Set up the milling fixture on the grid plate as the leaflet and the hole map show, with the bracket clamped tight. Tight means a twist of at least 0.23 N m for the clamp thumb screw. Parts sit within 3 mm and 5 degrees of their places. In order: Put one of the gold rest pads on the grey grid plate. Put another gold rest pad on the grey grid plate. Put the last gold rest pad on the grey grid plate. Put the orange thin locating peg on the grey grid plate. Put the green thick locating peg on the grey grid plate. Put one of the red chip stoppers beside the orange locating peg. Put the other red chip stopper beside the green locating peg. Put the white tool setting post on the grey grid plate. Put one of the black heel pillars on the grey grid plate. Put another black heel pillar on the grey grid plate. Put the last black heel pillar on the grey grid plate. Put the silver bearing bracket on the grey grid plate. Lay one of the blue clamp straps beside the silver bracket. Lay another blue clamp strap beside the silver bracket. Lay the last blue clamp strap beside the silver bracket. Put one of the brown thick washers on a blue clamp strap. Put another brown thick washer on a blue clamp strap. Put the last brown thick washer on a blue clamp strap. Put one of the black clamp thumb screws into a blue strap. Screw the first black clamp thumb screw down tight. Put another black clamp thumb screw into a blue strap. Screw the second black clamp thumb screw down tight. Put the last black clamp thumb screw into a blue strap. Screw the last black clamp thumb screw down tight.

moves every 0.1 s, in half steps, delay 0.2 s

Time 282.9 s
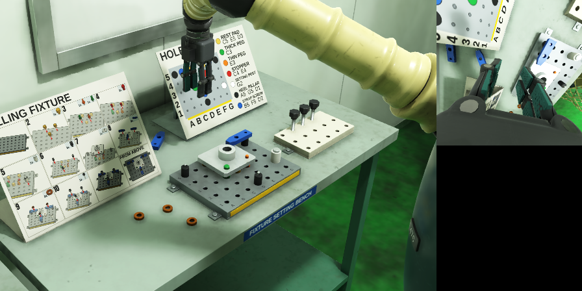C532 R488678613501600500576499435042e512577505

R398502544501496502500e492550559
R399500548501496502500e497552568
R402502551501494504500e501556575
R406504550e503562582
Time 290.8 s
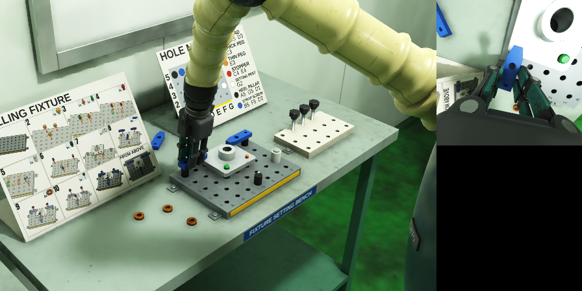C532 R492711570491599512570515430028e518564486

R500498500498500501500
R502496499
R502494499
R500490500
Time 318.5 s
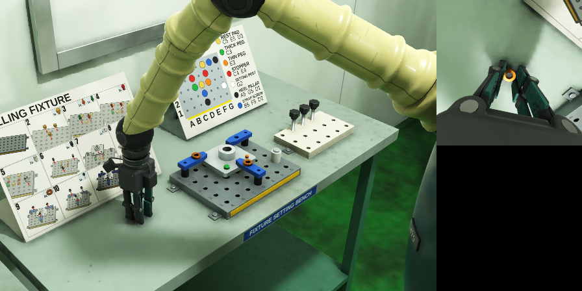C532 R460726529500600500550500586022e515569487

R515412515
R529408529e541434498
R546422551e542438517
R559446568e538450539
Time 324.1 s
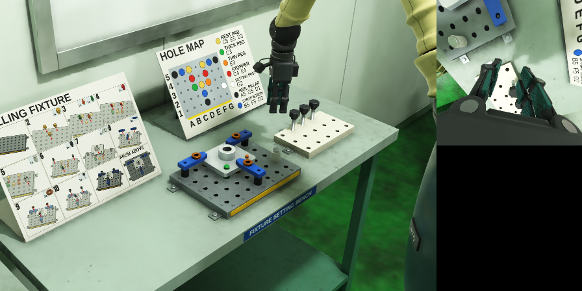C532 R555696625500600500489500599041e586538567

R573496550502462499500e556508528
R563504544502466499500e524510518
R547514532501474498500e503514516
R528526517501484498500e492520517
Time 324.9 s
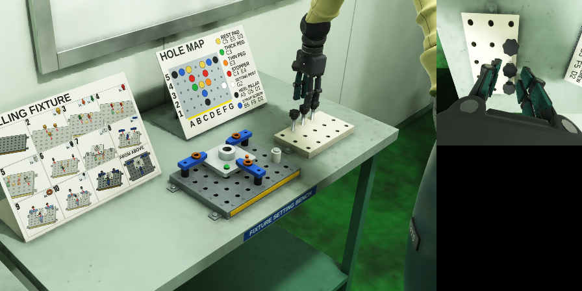C532 R578701642500600500450500587041e602543579

hold
hold
hold
R500520500
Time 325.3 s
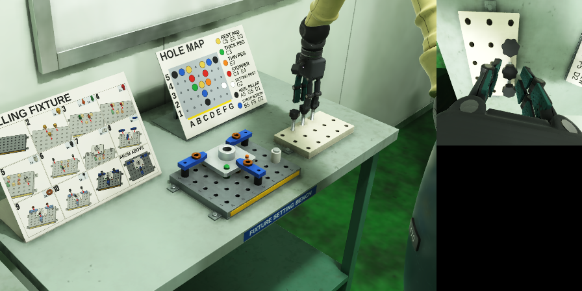C532 R578702642500600500450500587041e602544579

R500536500500500500460
R500530500
hold
hold
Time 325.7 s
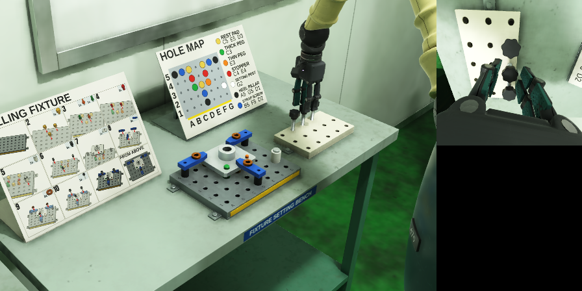C532 R578707642501600500450500587036e601547582

R501498496
hold
hold
hold
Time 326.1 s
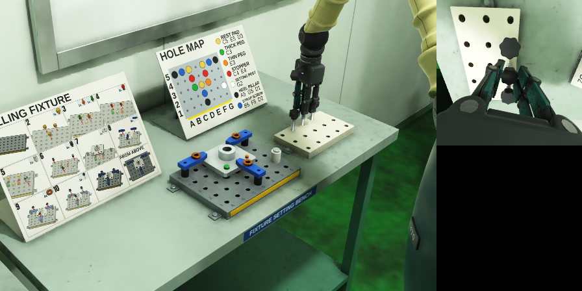C532 R578707642500600500450500587029e601547582

hold
R499480498
R500458500
R502432499e496460464
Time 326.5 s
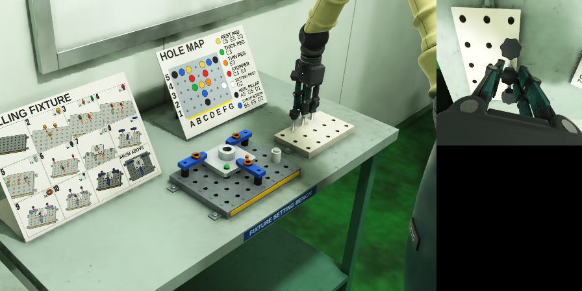C532 R578707642500600500450500587029e602546581

R501418498e482454451
R496418495e474456447
R493428492e476466453
R479446479e477478465
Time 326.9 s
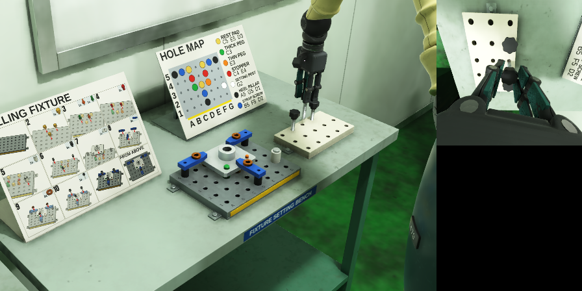C532 R578693642500600500450500587029e599536571

R458464464e475484470
R436480452e463490471
R422490446e454492470
R415494443e451494466
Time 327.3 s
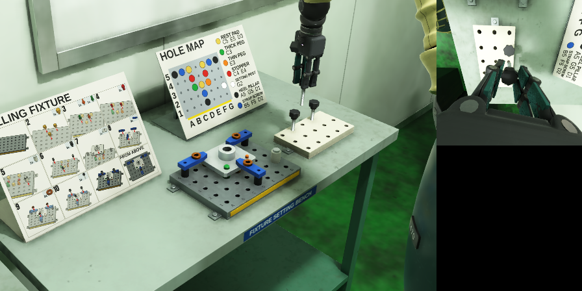C532 R573683638500600500450500587029e595532564

R417498445e452494462
R419498442e453494460
R417492437e454494457
R417490435e454494457
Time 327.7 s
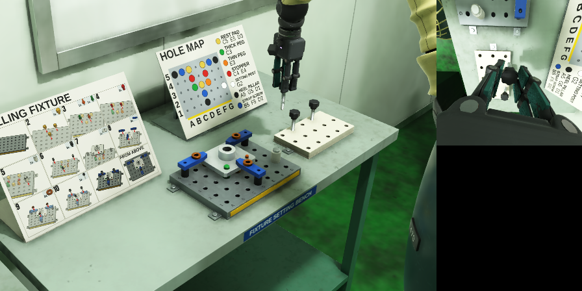C532 R556681626501600500450500587029e584530556

R415492435e454496457
R416496439e452500458
R419502442e455504459
R434510451e463508471
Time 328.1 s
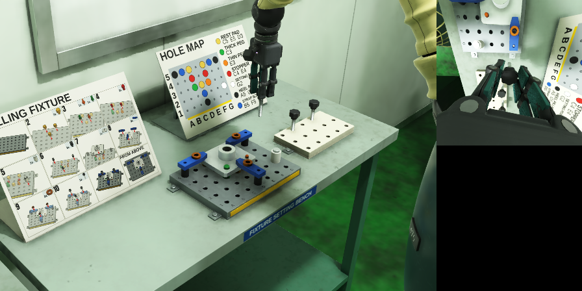C532 R536680611501600501450500587029e571529543

R452516464e471512486
R475524480e480514504
R493530496e487516514
R500524500e494512514
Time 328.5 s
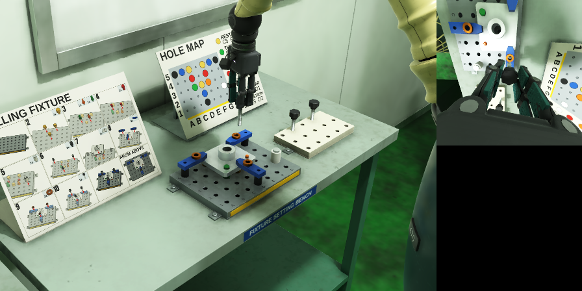C532 R524683602501600500450500587029e564531539

R500512500e498506509
R501502498e499502504
Re500502500
hold
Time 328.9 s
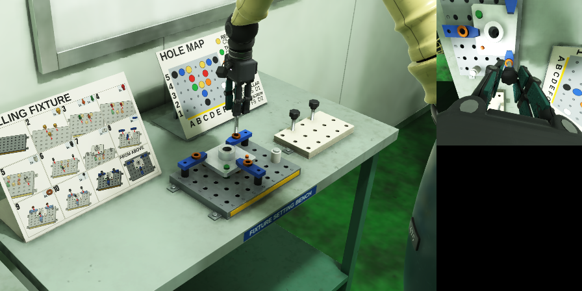C532 R523688601501600500450500587029e562533541

hold
hold
hold
hold
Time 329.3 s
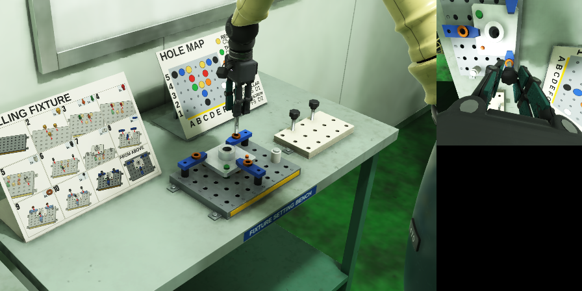C532 R523688601501600500450500587029e562534541

R502502501
R502504501
R501506502
R500508500
R499510498
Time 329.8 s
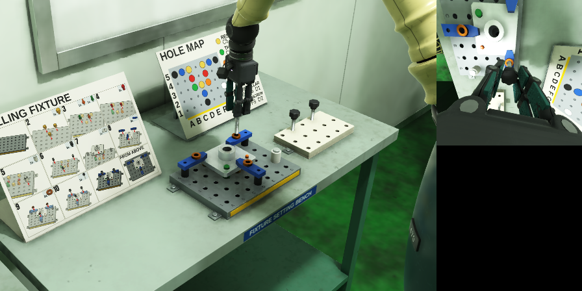C532 R523688602501600500450500587029e562534541

R501510498
R502508499
R500508500
R500508500
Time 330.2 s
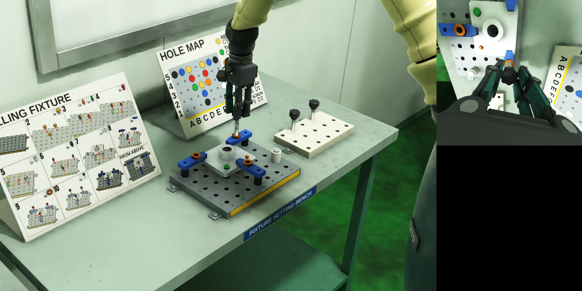C532 R523691602501600500450500587029e561535543

R499510498
R499510498
R500510500
R500508500
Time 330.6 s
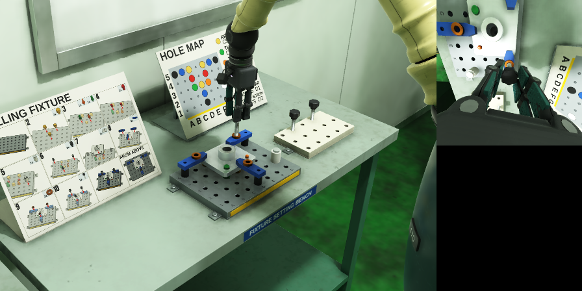C532 R523693602501600500450500587029e561536544

R499508498
R499510498
R501510498
R502508499
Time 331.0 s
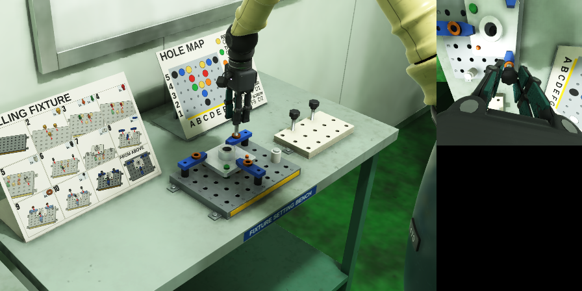C532 R523695602501600500450500587029e560538545

R500508500
R499510498
R499510498
R500508500
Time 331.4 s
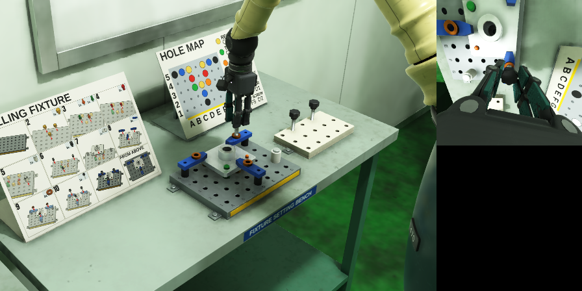C532 R523698602501600500450500587029e559540547

R502508499
R502510499
R499510498
R499508498
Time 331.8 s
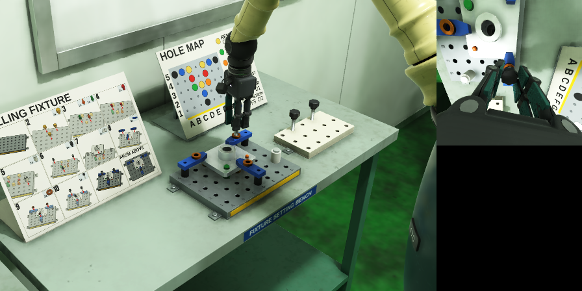C532 R523700602501600500450500587029e558541548

R501508498
R502510499
R500508500
R500498500
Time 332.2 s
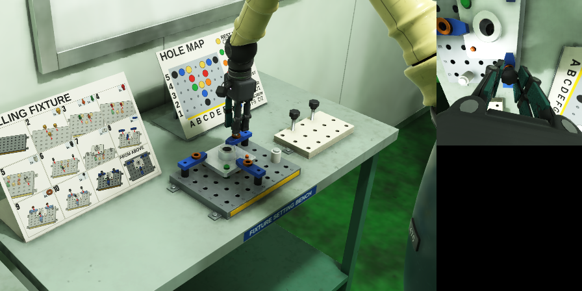C532 R523702602501600500450500587029e558542549

hold
hold
hold
hold
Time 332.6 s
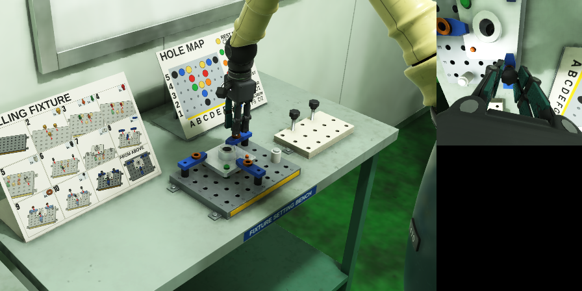C532 R523703602501600500450500587029e558542549

hold
R501498502500542500500
R501498502501586502500
R501498502500604500500
R501498502500606500500e438518443
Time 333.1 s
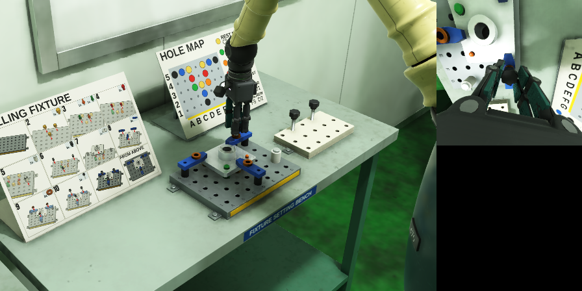C532 R523703602500600500478500598029e554543546

R501498502500606500500
R501498502500604500500
R501498502500604500500e437532439
R501498502500606500500
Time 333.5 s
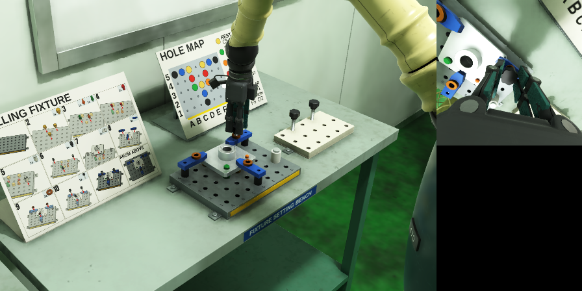C532 R523703602500600500553500585029e542547535

R501498502500606500500
R501498502500606500500
R501498502500604500500e445548445
R501498502500604500500
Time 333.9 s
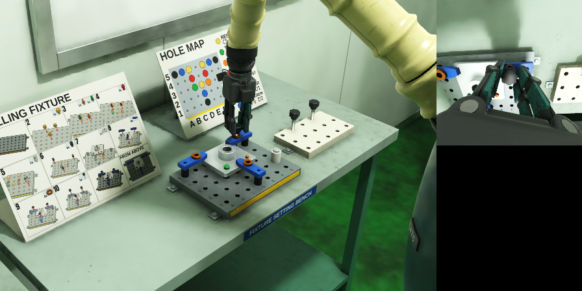C532 R523703602500600500597500524029e530554523

R501498502500606500500e451552452
R501498502500606500500
R501498502500606500500e459550458
R501498502500606500500
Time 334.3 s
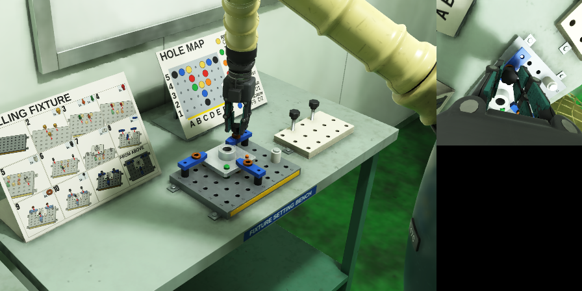C532 R523703602500600500591500458029e522562515

R501498502500604500500e467550466
R501498502500604500500
R501498502500606500500e473546472
R501498502500606500500
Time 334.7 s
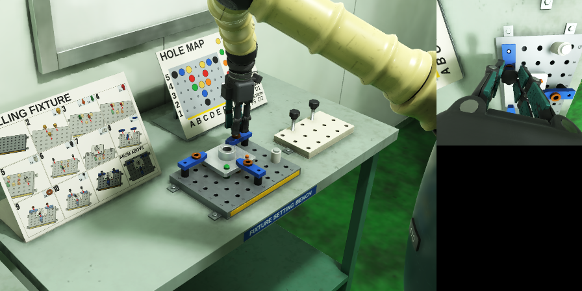C532 R523703602500600500535500406029e515572507

R501498502500604500500e479542477
R501498502500604500500
R501498502498606501500e482538482
R501498502498598501500
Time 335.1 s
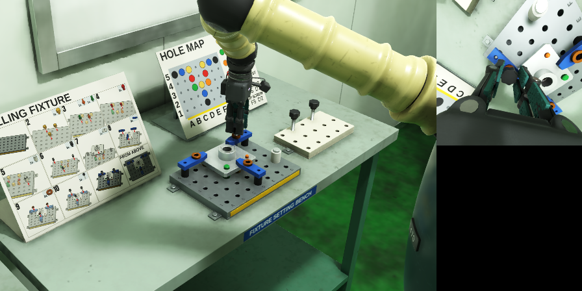C532 R523703602500600500451500413029e509582500

R501498502500562500500
R501498502500524500500
hold
hold
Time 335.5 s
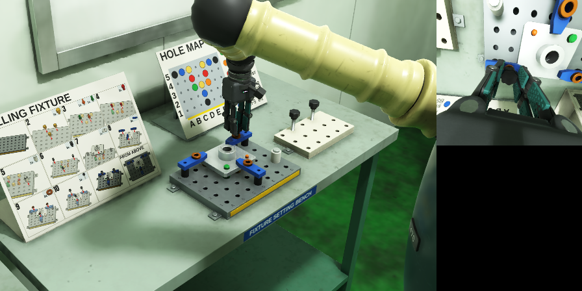C532 R523703602501600500417500444029e507587498

R500500500
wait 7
R500498500500494500515
R500500500500458500508
R500500500500420500500e510476514
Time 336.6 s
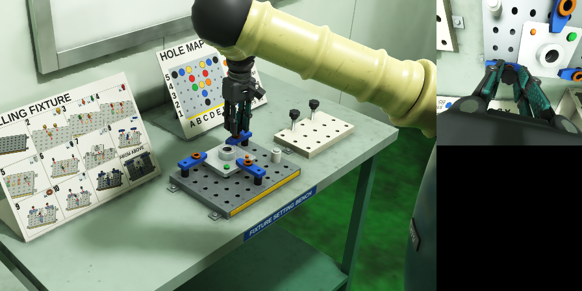C532 R523703602501600500417500445029e507587498

R500498500500402500500
R500496500500396500500e518464520
R502498499500396500500
R502498499500396500500e521462521
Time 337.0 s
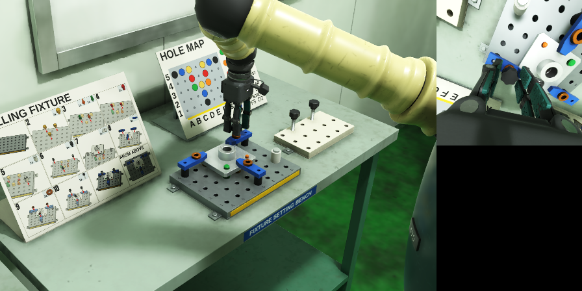C532 R523703602501600500453500412037e509582500

R500498500500394500500
R499500498500392500500e525460528
R499498498500390500500
R502498499502390499500e532456532
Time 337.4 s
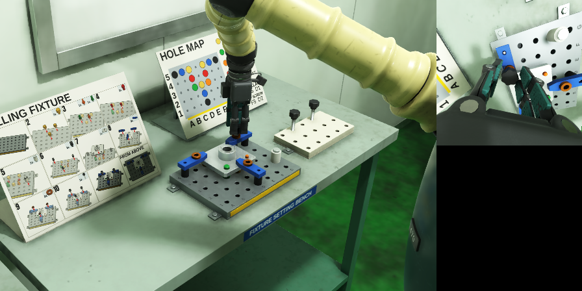C532 R523703602501600500529500404037e514574506

R500498500502390499500
R499498498500390500500e539454543
R499498498500390500500
R502500499500390500500
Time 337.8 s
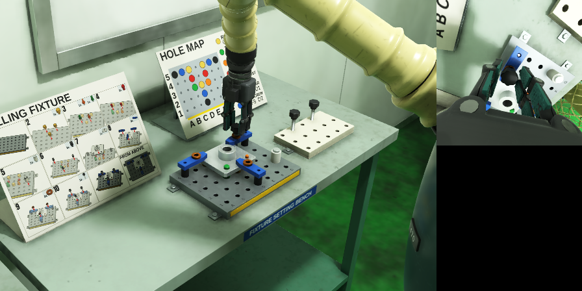C532 R523703602500600500594500465037e523561516

R502500499500390500500e552458551
R500498500500392500500
R499498498502392499500
R499496498502390499500
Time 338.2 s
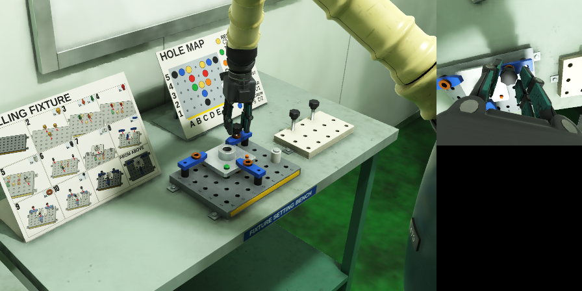C532 R523703602500600500589500546037e534552527

R502498499500390500500e555470555
R500500500500390500500
R499500498500390500500
R499498498500392500463
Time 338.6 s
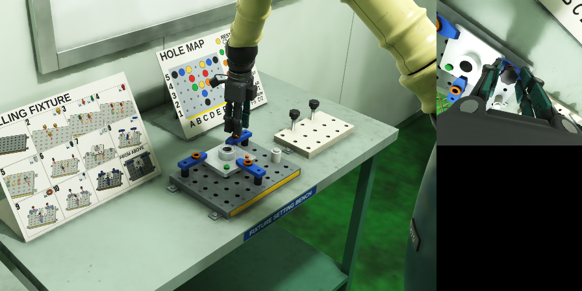C532 R523703602500600500537500593037e544546537

R502498499502424499500
R499498498502474499500
R500500500500532500500
R500500500500578500500e457510458
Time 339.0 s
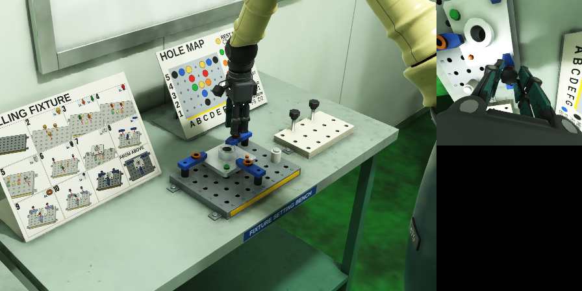C532 R523703602500600500465500594030e555543548

R500500500500604500500
R500500500500612500500
R501500502500612500500e432528437
R501500502499612498500
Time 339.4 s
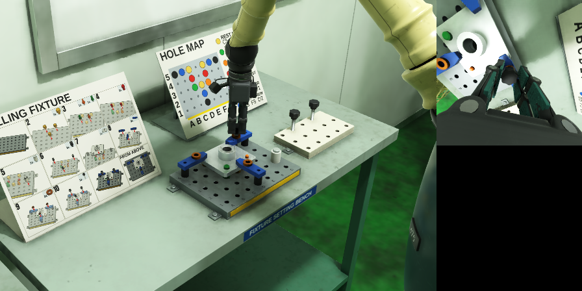C532 R523703602500600500509500600029e549544541

R501500502499610498500
R501500502500610500500
R501500502500610500500e439546439
R501498502500610500500
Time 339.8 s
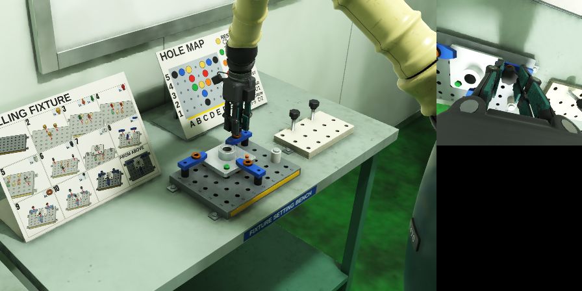C532 R523703602500600500584500553029e533552526

R501498502502612499500
R501498502502612499500e447554447
R501498502500612500500
R501498502500610500500e456556455
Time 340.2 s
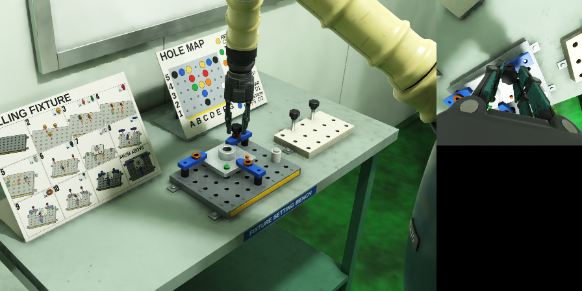C532 R523703602500600500599500486029e525560517

R501498502500610500500
R501498502499610498500
R501498502499612498500e467554466
R501498502500612500500
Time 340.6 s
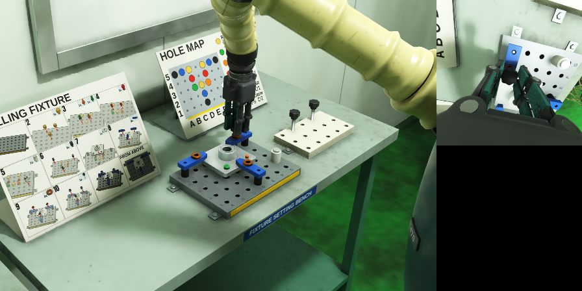C532 R523703602499600500549500413029e515572507

R501498502500610500500e475546472
R501498502500610500500
R501498502500610500500e481540478
R501498502500608500500
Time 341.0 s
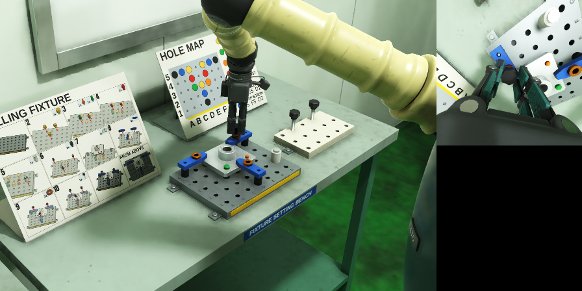C532 R523703602500600500470500405029e509582500

R501498502500584500500e488530487
R501498502500540500500
hold
hold
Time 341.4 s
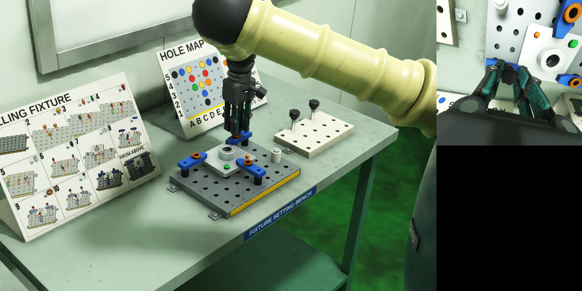C532 R523703602501600500418501443029e507587497

R500500500500500500500
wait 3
R500498500500458500515
R501498502500414500508e513472517
R501498502500396500500
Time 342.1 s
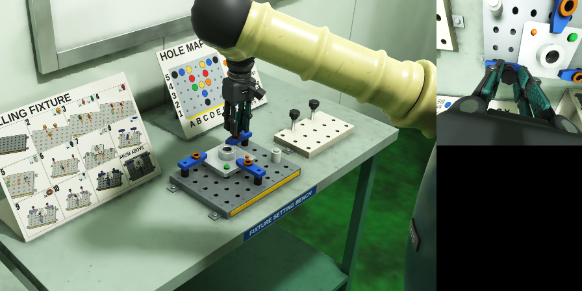C532 R523703602501600500417501444029e507587497

R500498500500396500500e516466518
R499498498500396500500
R499500498500396500500e519464522
R502498499502394499500
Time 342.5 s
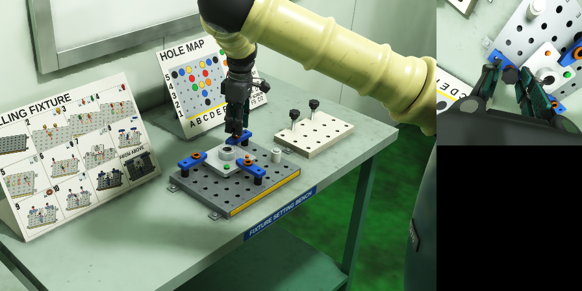C532 R523703602500600500482500402037e511578503

R502498499502390499500e527458528
R499498498500390500500
R500498500499390498500e531458535
R500498500500390500500
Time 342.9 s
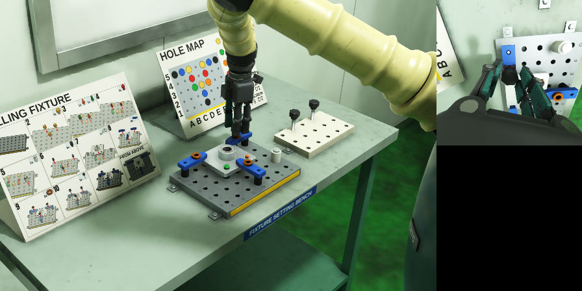C532 R523703602500600500559500419037e517569509

R499500498500392500500e539454541
R501498498502390499500
R500498500502390499500
R500498500500390500500e550456552
